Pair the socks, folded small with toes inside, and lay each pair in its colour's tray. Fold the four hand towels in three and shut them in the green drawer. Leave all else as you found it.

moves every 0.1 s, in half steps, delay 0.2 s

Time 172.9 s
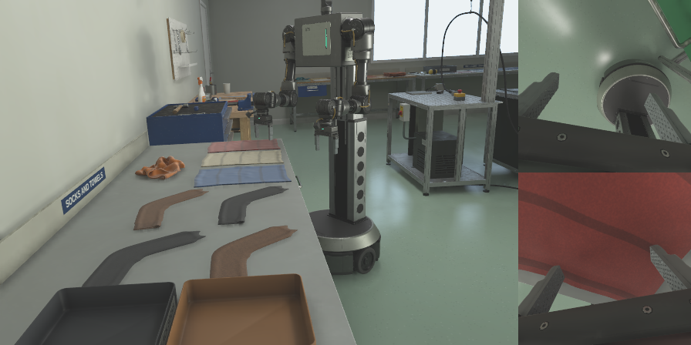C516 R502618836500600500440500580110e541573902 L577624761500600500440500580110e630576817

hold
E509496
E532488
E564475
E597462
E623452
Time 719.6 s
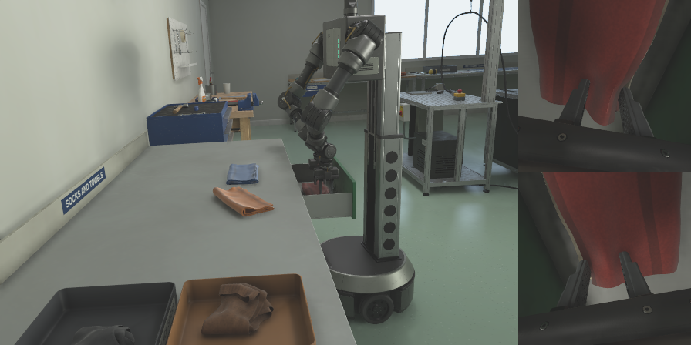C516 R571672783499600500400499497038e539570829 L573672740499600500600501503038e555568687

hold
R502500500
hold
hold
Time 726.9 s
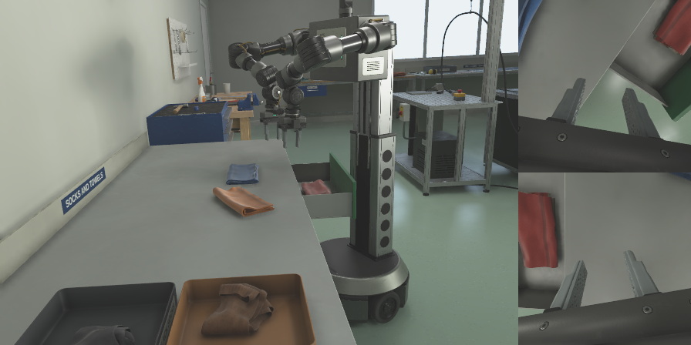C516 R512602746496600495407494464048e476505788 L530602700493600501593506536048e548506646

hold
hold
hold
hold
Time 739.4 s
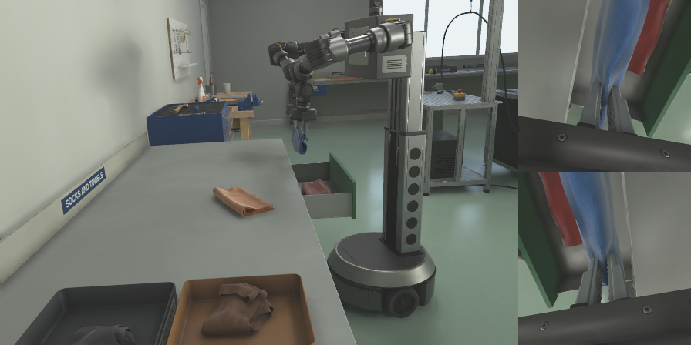C516 R543600781494600493400494494010e527506837 L546600739494600507600506506010e558508679

hold
R514514503500502500500 L514514503
R528530503500504500500 L524528503500502500500
R538536503 L532536504500504500500
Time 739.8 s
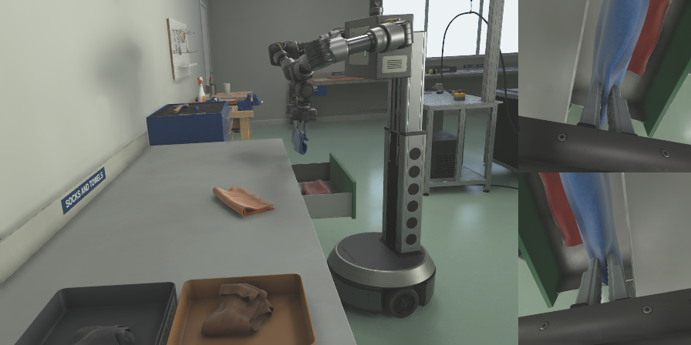C516 R544600781494600493400493494010e527506837 L546600739493600506600506505010e558508679

R538534503500504502500 L532534504500504502500
R538534505 L534534505500504502500
R534532505500504500500 L532534504500504500500
R522522504 L520522504500504500500
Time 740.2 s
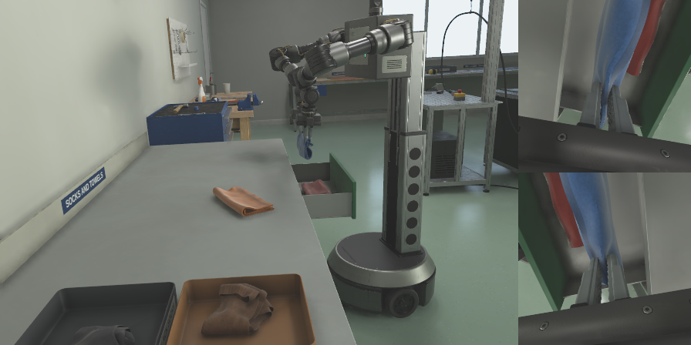C516 R551607782493599493400493497010e528513835 L552607740493600506600507504010e559513679

hold
hold
hold
hold
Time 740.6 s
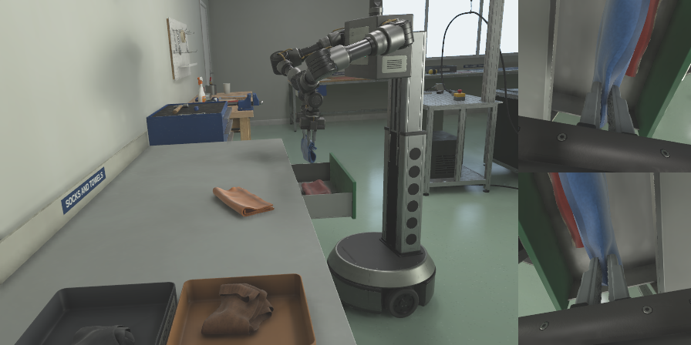C516 R555611782493600493400493498010e529517834 L555611740493600507600507502010e560517680

hold
hold
R502498500
hold
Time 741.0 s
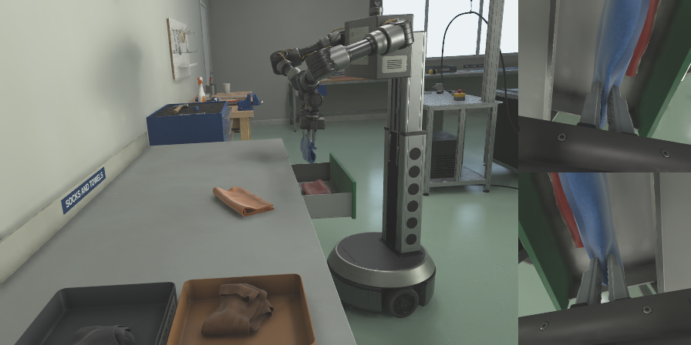C516 R555611782493600493400493498010e529517834 L555611740493600507600507502010e560517680

hold
R500500500
hold
hold
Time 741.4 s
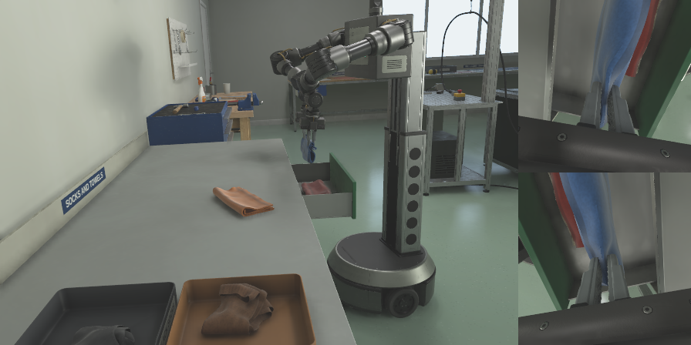C516 R555611782493600493400493498010e529517834 L555611740493600507600507502010e560517680

hold
hold
hold
R498520500501500504500 L500518500499500504500
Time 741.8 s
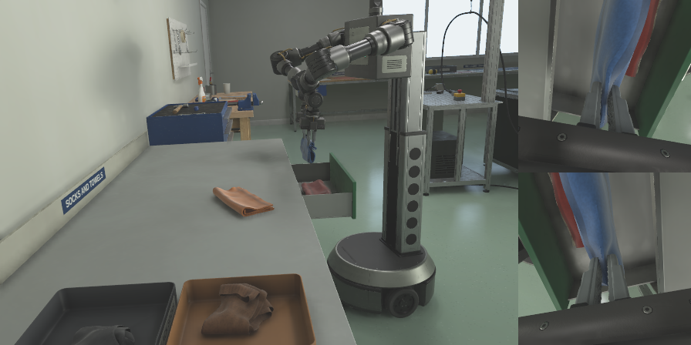C516 R555611782493600493400493498010e529517834 L555611740493600507600507502010e560517680

R498538500501500506500 L498538500499500506500
R498548500500500508500 L498550500500502508500
R496546499500502508500 L496546499500502508500
R496546499500502508500e512532492 L498544498500500508500
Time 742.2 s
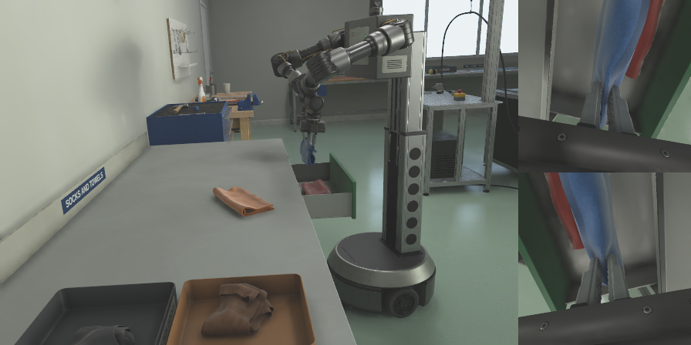C516 R554616782491599493400491498009e530520833 L555616740491599506600509502010e561520680

R496544501500500508500e512528492 L496544499498500508500
R496542501500500508500e511528494 L496542499498500510500
R494542501500500508500e513530494 L496542499498500510500
R496542501500500508500e513530494 L496540499500500510500
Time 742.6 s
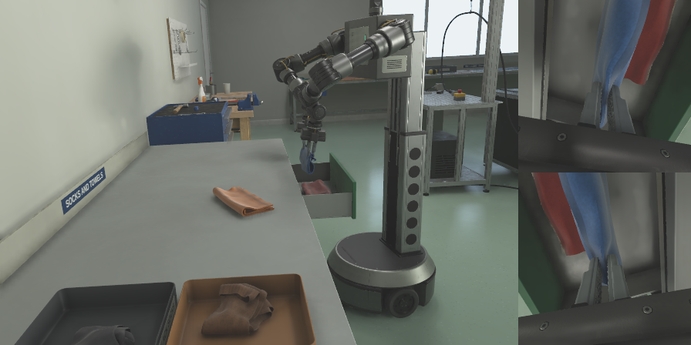C516 R553625782485599494401485498009e533527832 L554625740485599506599514502010e563527680

R496540499500500510500 L496540499500500508500
R496538499500500510500 L494538499500500508500e509522504
R494536501500500508500 L494536499498500508500
R494536501500500508500 L496536501498500510500
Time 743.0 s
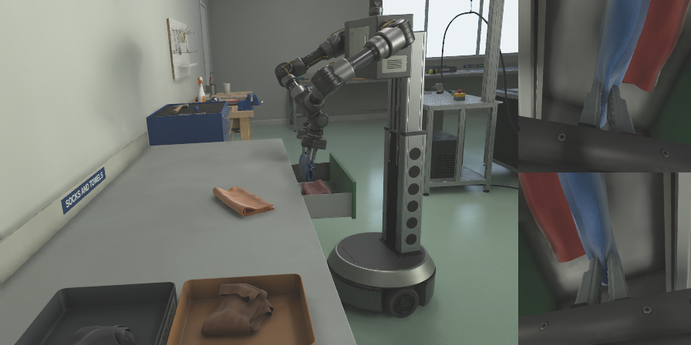C516 R552633782480598494402479498009e535533831 L553634740480598505598520502010e566534681

R494536501500502508500 L496536501500500508500
R496536501 L496536501499500506500
R494534499502500502500 L494534499
R496534499 L494532501
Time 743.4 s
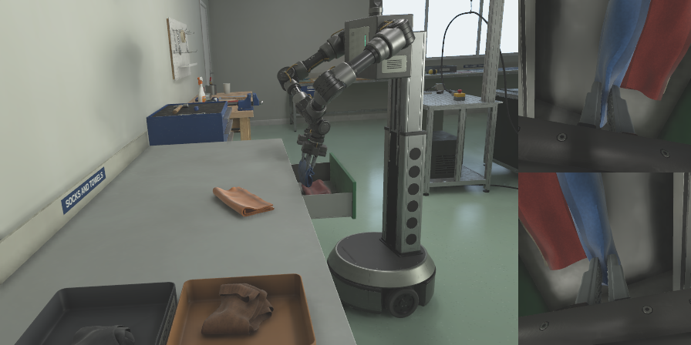C516 R551641782475597495403474498009e538539830 L552641740475597505597525502010e568538683

R494532499 L494532499
R496532501 L496532499498500502500
R498530502502500500500 L498530500
R506528501502500498500e517526505 L506528501498500498500
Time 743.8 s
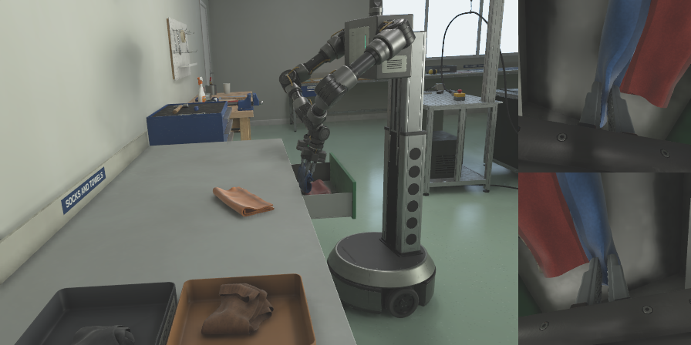C516 R550648782474597495403474498009e541543829 L551648740474597504597525502010e570543685

R514528501501502494500e519528508 L514528501499500496500
R526528503501502494500 L524526501499500494500
R533526500501500494500 L535526501499500494500e506516511
R536524501501500494500 L536524501499500494500
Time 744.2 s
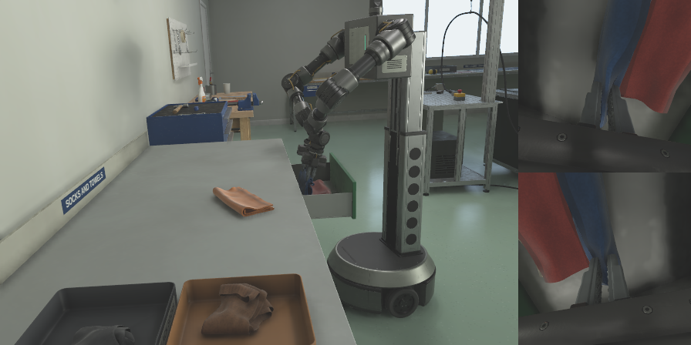C516 R551653782476597497403476498009e544547830 L552653740476597503597524502010e571546687

R536524501502500492500 L536524501498498491500
R535522501502500490500 L535522501498498489500
R535522501503500486500 L535522501498500487500
R533522500503500484500 L533522500499500485500
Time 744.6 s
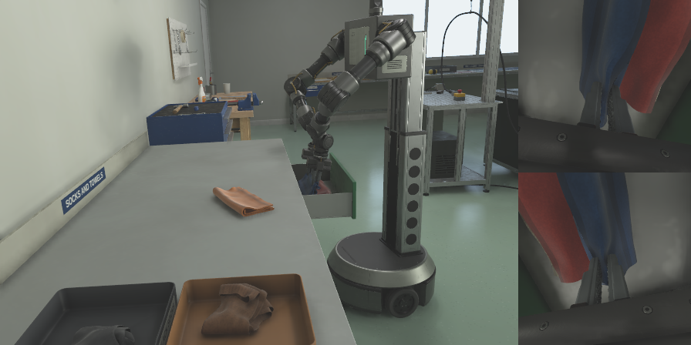C516 R559659782481598498402481498009e547552829 L560659740482598502598518502010e573549689

R530520502503500486500 L533520500499500484500
R530520502503500486500 L531518500499500485500
R528516501501500486500 L528516501499500485500
R518510500 L518512502
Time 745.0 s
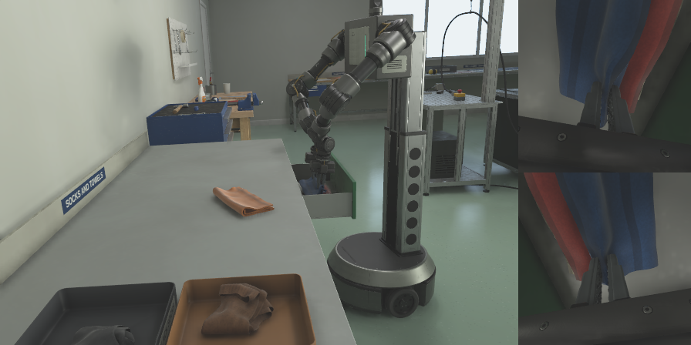C516 R565664782491600500400491497009e550555828 L567664740491600501600509502010e575553691

R508504502501500496500 L508504500499500496500
hold
hold
hold
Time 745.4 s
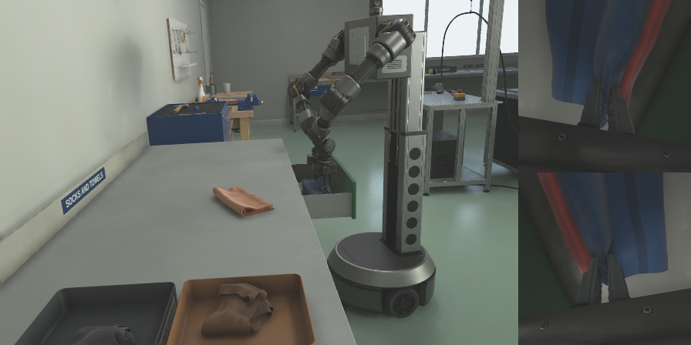C516 R568666782496600500400496497009e551557828 L570665740496600500600503502010e576554693

hold
R508500500500500498510 L506500501500500500510
R514500501500500498515e501498494 L512500500500500498514
R516500499 L514500501
R513498498500502498512 L512500500500500498512
R512500500 L512500500498500498500
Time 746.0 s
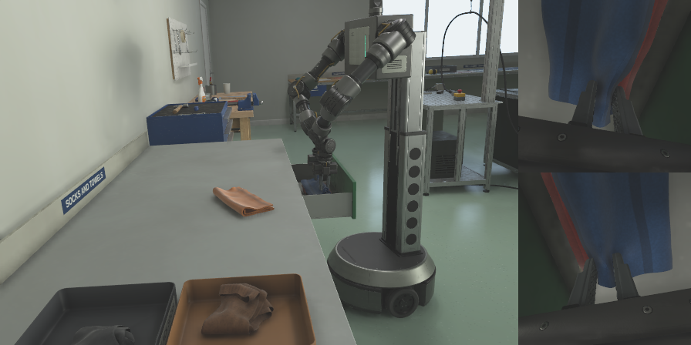C516 R570666783497600500400497497024e552557827 L571666740497600500600503502024e576555693

R510500502499500496512 L508500500499500496512
R508500502 L506498501
R504496501500500498500 L504496501500500498500
R502486502 L502488498
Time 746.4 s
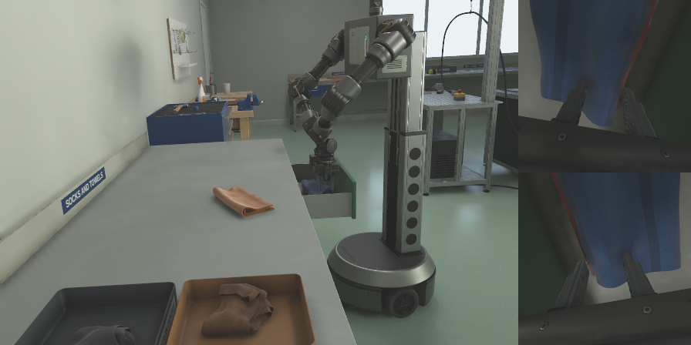C516 R572666782499600500400499498049e552557827 L573665740499600500600501502048e577555693

R499474504 L499476494
R498460510 L498458489e482472480
R496452511 L498450489
R496464507 L497464493
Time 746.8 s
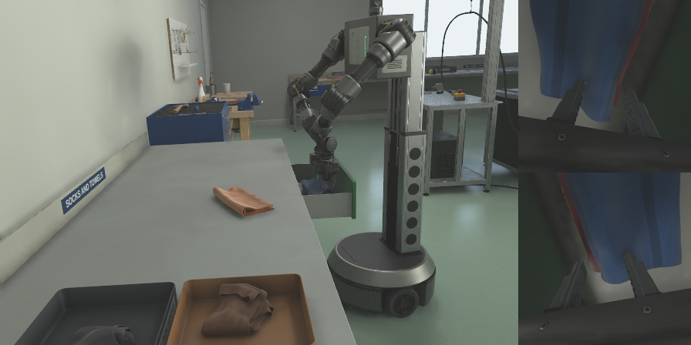C516 R573664783500600500400500498048e551556828 L574664740500600500600500502048e576554691

hold
L500498498
hold
hold
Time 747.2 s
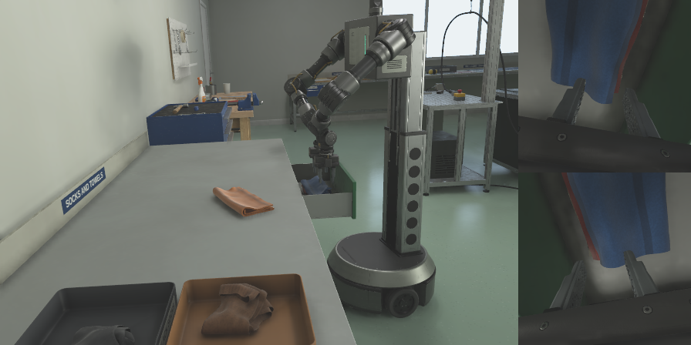C516 R572656785500600500400500498048e548553831 L573656739499600500600501502048e573549688

R490500500500500500484 L496500497500500500484
R480498500500500498468 L495502495500500498468
R475498501 L493502493
R479500502500500500460 L493500493500500500460
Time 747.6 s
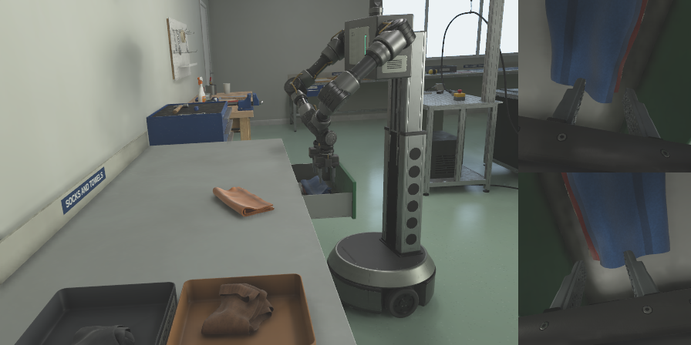C516 R572656784500600500400500498048e547553831 L573656738500600500600500502048e573549688

R485500501498500500460 L495500495500500500500
R492502500498500500460
R496506501500500500500 L498506500
R498514502500500500464 L498514500
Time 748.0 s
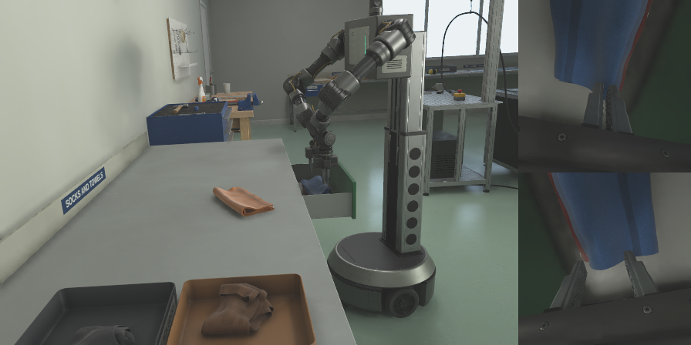C516 R567656785500600500400500498048e546551832 L572656737500600500600500502000e573549687

R498520500e506506491 L500520500
R500522500 L500522500
R498520500 L498520500
R498516502 L496518499
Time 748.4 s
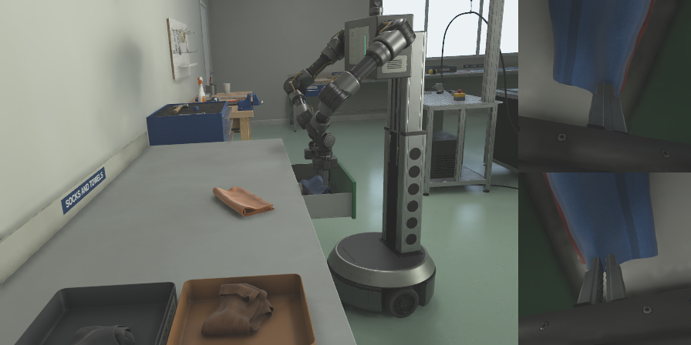C516 R567659785501600500400501498000e547552832 L571659737501600500600499502000e574550688

R494514499 L496514501
R494514499 L494512501
R492512500 L492512500
R494510501 L490510500
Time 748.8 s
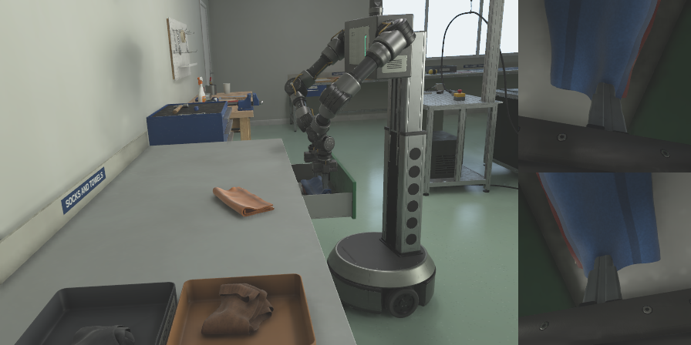C516 R566662785501600500400501498000e548553831 L571662737501600500600499502000e575552690

R496506499 L494506501
R498502500
L500500500
hold
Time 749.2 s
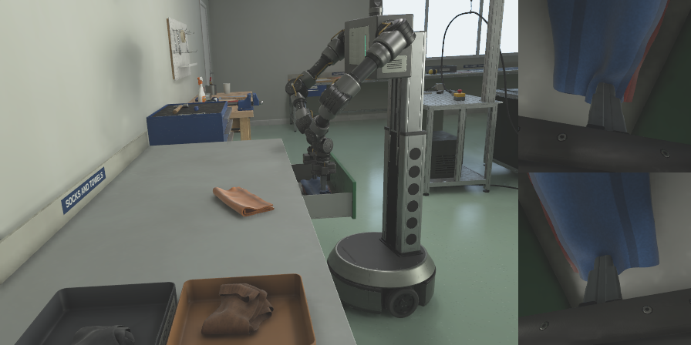C516 R565664785501600500400501498000e549554830 L569664737500600500600500502000e575553691

hold
R504504501 L504502499
R510508500 L510504500
R514508501502500500500 L514506501
R512508500 L512506500
